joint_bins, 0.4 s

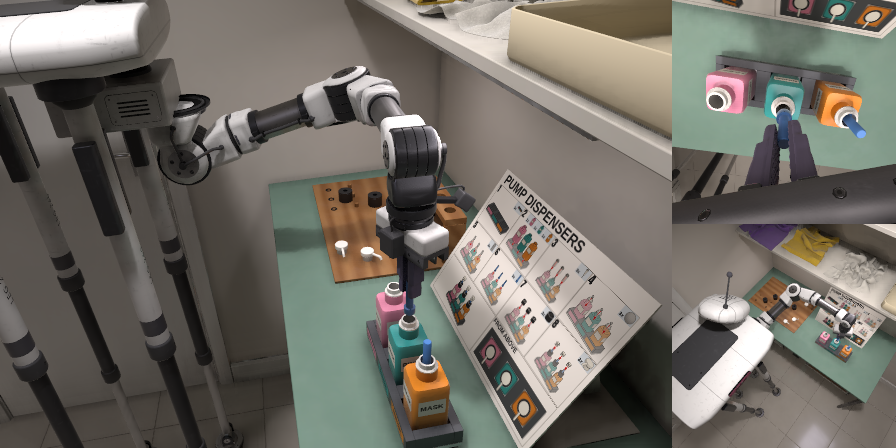R joints 4 107 88 89 74 92 -116, 591 -422 215, 0 0 -100, 37 -93 0, 11. Torso joints 680. Base. Camera 405 -1012 703, 11 85 -52, 98 -17 -6

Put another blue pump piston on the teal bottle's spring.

127 125 131 131 131 124 126 17 128 128 128 128
